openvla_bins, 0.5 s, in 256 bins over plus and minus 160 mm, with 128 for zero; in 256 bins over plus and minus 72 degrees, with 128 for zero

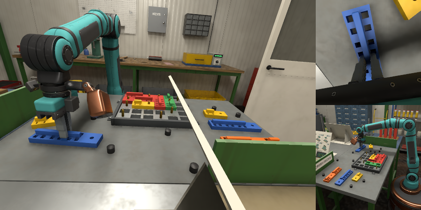R -277 81 444, -7 92 40, 4 -39 92, 11. Camera 303, 7 -92 -39

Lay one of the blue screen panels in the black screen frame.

177 71 141 128 127 128 1
